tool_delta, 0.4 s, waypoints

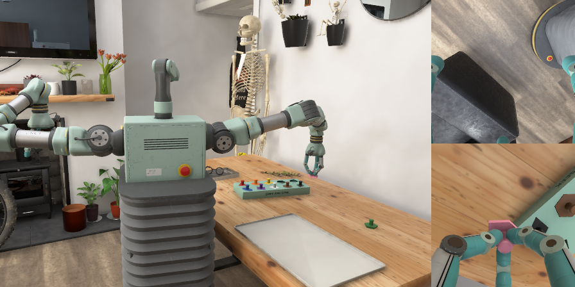R 488 476 1612, 0 100 0, -47 0 88, 8, tips 0 -9 145, 10 7 145, -12 8 145. L -688 321 1349, 0 100 0, 97 0 24, 142, tips 0 82 147, 71 -41 147, -71 -41 147. Base. Camera 609, 0 21 98, 100 -2 0

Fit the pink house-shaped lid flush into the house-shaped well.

R494570512500500565519t500525483i467482471m533482471 L500500500500500500500 B500500500
